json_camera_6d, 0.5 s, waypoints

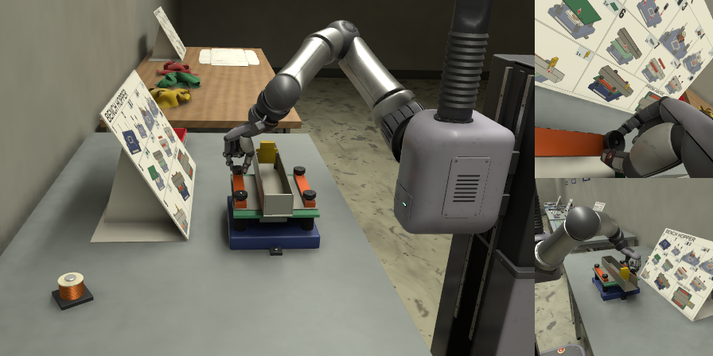R -63 -23 1131, -2 93 37, -84 -22 49, 9, tips 14 24 104, 13 55 105, 5 36 59, -8 34 53. Base. Camera 522, 4 -92 -38
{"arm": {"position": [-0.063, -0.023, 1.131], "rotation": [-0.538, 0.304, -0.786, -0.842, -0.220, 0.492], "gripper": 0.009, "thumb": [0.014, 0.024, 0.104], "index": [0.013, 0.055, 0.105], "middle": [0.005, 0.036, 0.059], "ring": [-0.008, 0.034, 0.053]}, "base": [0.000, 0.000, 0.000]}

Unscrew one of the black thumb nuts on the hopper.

{"arm": {"position": [-0.066, -0.024, 1.131], "rotation": [0.623, 0.320, -0.714, -0.781, 0.212, -0.587], "gripper": 0.000, "thumb": [0.014, 0.040, 0.099], "index": [0.016, 0.038, 0.099], "middle": [0.005, 0.036, 0.054], "ring": [-0.008, 0.034, 0.049]}, "base": [0.000, 0.000, 0.000]}
